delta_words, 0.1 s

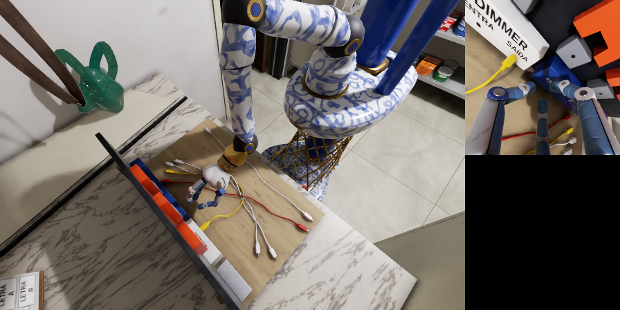R -157 680 243, -66 57 -50, -72 -29 63, 27, tips 0 -22 146, 19 11 147, -19 11 146. Base. Camera 772, -5 85 52, 100 6 0

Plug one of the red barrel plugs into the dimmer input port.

R left 28 down 1 away 29 tipaway 5 cw 9 tipleft 2t500500500i500499500m501500500 B500500500
